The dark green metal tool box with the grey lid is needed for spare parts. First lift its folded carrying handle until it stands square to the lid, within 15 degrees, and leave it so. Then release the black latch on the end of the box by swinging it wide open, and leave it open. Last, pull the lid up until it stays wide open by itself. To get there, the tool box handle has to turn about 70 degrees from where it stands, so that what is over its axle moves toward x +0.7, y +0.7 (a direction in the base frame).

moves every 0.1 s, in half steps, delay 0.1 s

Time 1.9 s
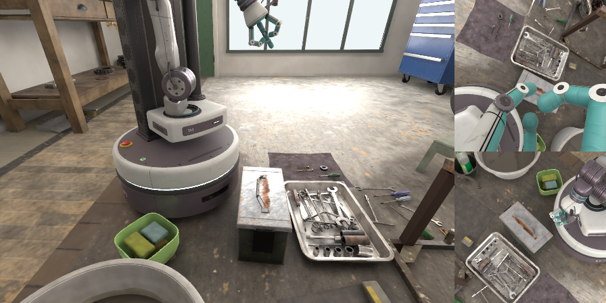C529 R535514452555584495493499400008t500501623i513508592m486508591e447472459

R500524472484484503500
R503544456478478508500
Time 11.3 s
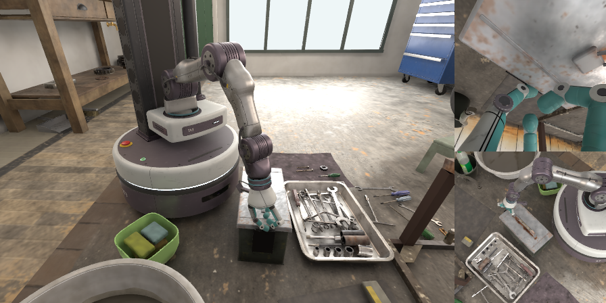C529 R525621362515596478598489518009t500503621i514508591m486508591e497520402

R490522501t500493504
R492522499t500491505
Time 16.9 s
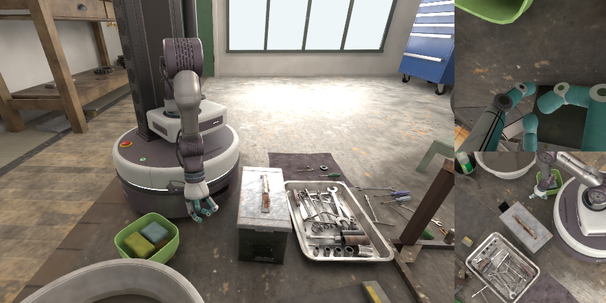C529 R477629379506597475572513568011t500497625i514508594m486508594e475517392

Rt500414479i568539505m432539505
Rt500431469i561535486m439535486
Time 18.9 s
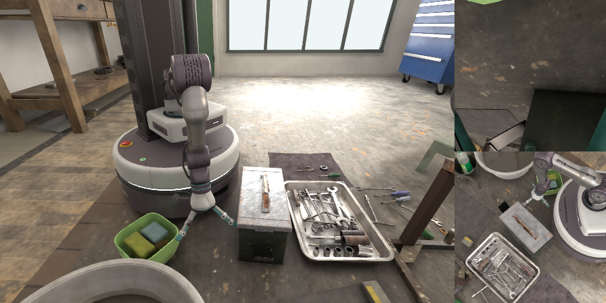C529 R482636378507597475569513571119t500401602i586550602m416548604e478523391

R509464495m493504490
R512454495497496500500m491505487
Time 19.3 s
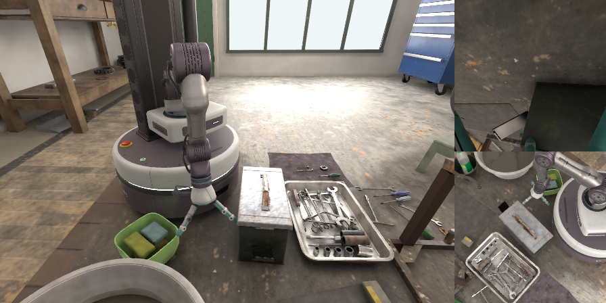C529 R483629377508597475567513573119t500401602i586550602m418548606e478515394

R517410512494490499500m489507482
R515396521494488499500m490506483
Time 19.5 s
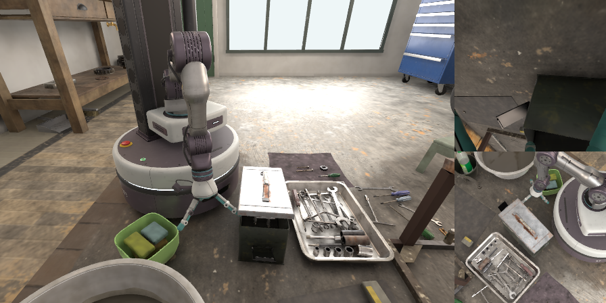C529 R485621377509596474565514574119t500401602i586550602m414549602e478507399

R511390532497484503500m491505484
R510390544501480504500
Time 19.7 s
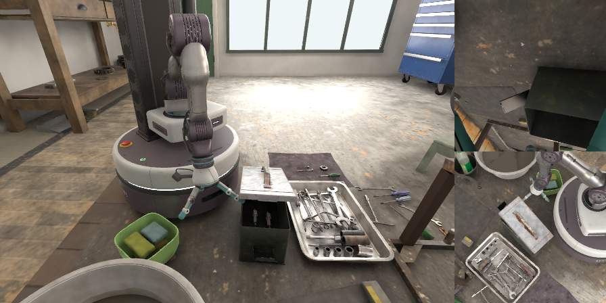C529 R486611379510596472562516577119t500401602i586550601m412551599e477497406

R511394554505480506500m492504486
R512398561508478506500
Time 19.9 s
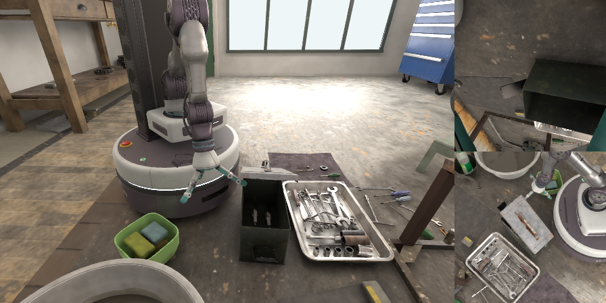C529 R487600384510596474556516581119t500401602i586550601m412551599e475488415

R512402568509472508500
R515412574509466508500
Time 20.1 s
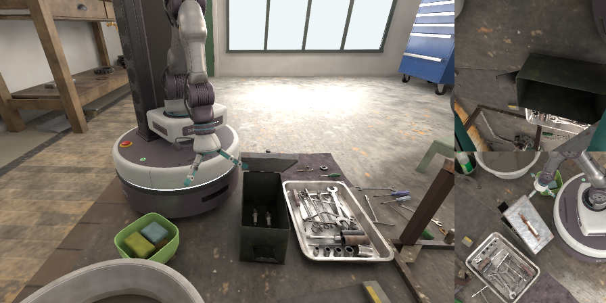C529 R487590390510597477550515585119t500401602i586550601m412551599e472481426

R517422574509464508500
R522434576511462509500
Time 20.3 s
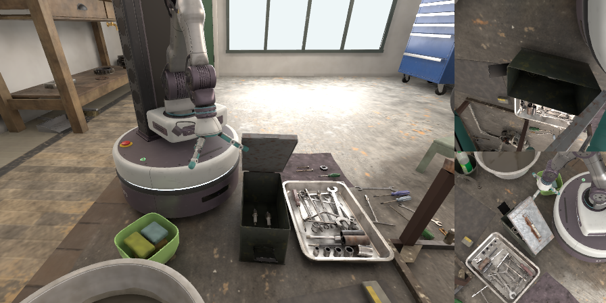C529 R489582397510598481539514591119t500401602i586550601m412551599e470476436

R523444580513462510500
R524456585515462511500
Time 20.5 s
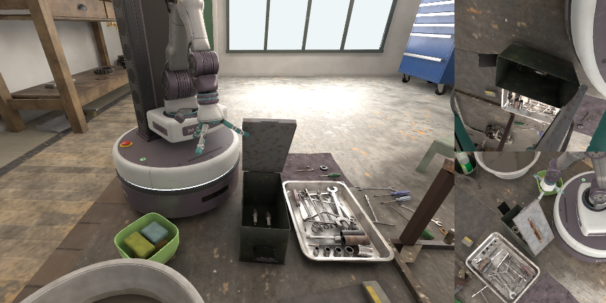C529 R490576404509598485526512596119t500401602i586550601m412551599e467473444

R525466586515462511500m496502493
R525476583515462511500m499501498
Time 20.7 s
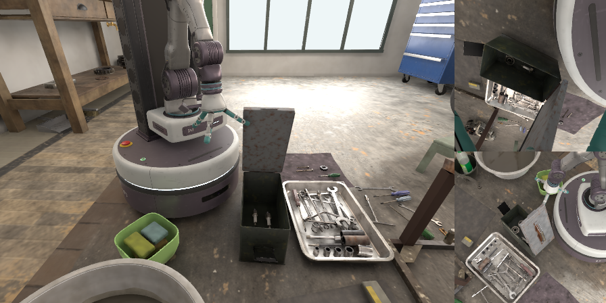C529 R492572412507599490513509599119t500401602i587550601m412551599e465472449

R527484579513462513500m499500499
R524490566511466509500
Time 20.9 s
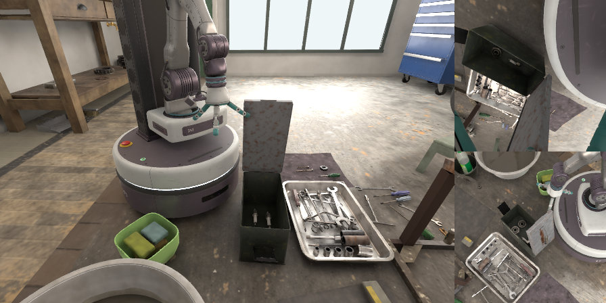C529 R494569420504600496500504600119t500401602i587550601m412551599e464472452

R520496549506474508500
R512498529504484505500
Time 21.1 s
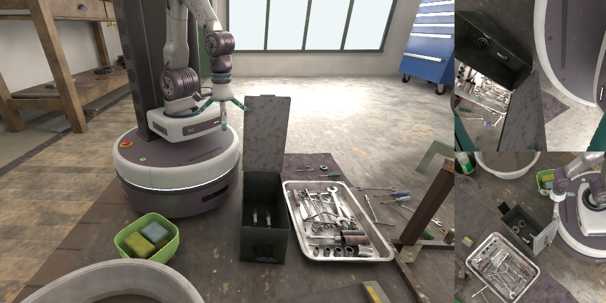C529 R497569427501600499489501599119t500401602i587550601m413550600e464472453

Rm499501498
hold
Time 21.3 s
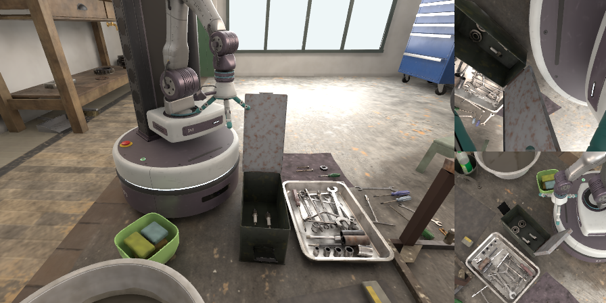C529 R498569429500600500484500599119t500401602i587550601m413550600e465472453

hold
hold
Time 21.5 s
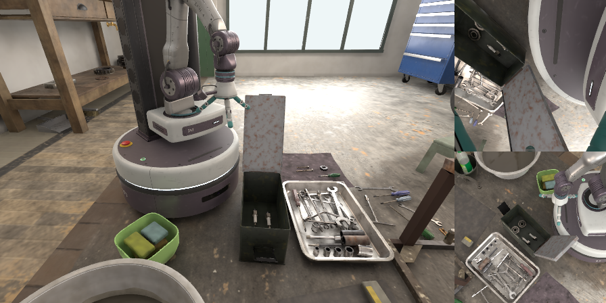C529 R498569429500600500484500599119t500401602i587550601m413550601e465472453

R499500493500504500500
R497500481500508500500
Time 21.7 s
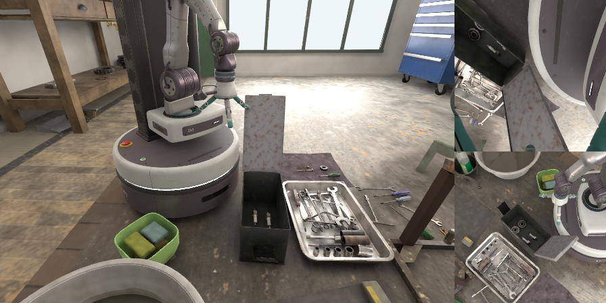C529 R498569429500600500485500599119t500401602i587550601m414550601e465472453

R495500463500516500500
R493500448500522500500
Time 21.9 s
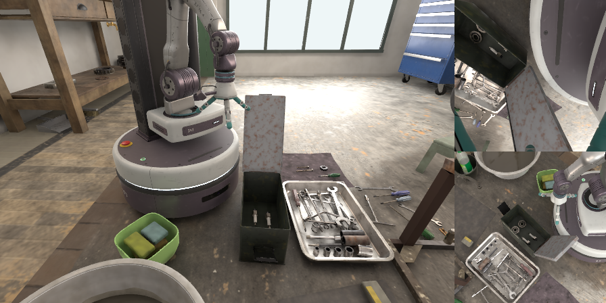C529 R497569426500600500490500599119t500401602i587550601m414550601e466472452

R493500438500526500500
R492500437500526500500
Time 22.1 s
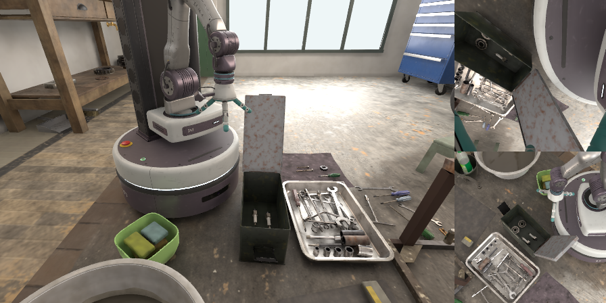C529 R497569420500600500499500600119t500401602i587550601m414550601e467472449

R492500447499522498500
R495500465499514498500
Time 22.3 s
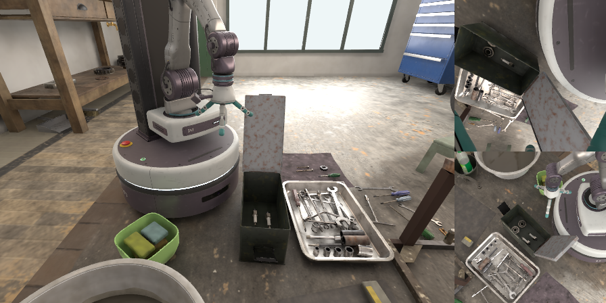C529 R496569414500600500507500600119t500401602i587550601m414550601e468473446

R496500483
R499500493500502500500
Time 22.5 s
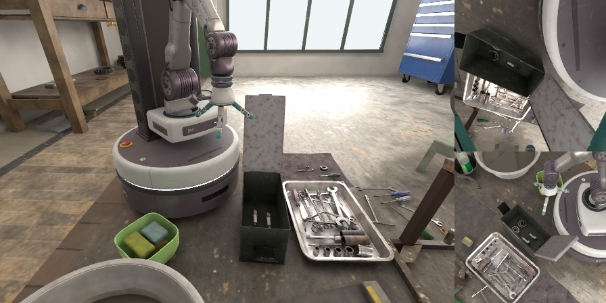C529 R496569412500600500509500600119t500401602i587550601m414550601e469473445

hold
hold
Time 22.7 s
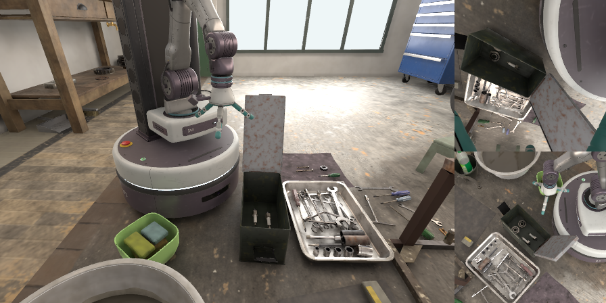C529 R496569412500600500510500600119t500401602i587550601m414550601e469473445

hold
hold
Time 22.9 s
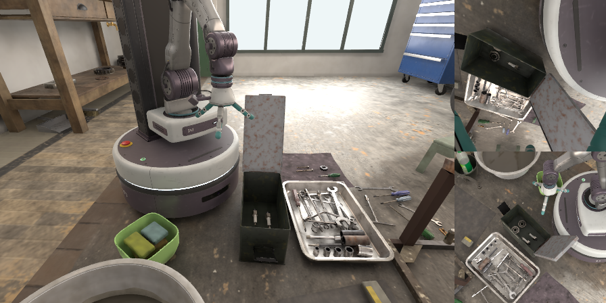C529 R496569412500600500510500600119t500401602i587550601m414550601e469473445

hold
hold
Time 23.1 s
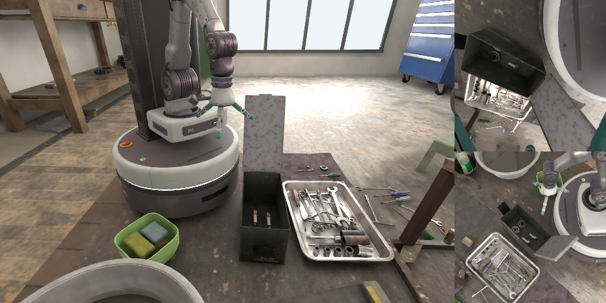C529 R496569412500600500510500600119t500401602i587550600m414550601e469473445

hold
hold
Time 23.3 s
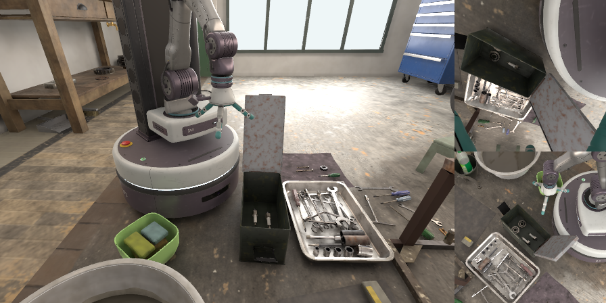C529 R496569412500600500510500600119t500401602i587550600m414550601e469473445

hold
hold
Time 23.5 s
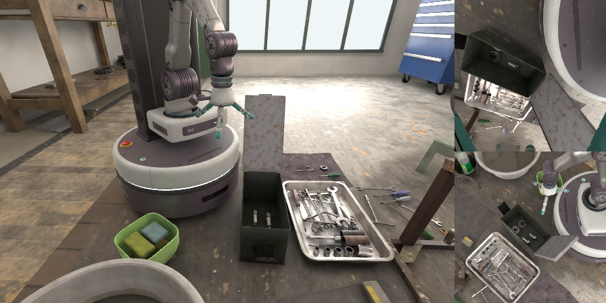C529 R496569412500600500510500600119t500401602i587550600m414550601e469473445

done
